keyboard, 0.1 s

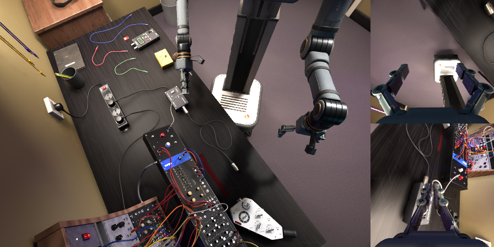R -58 821 527, 1 51 -86, -44 -77 -46, 6. L 372 766 255, 0 100 0, -97 0 25, 106. Camera 920, -7 92 39, 100 7 0

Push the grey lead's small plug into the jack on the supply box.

R> a2 f1 w1 k2 e2 l3 x6
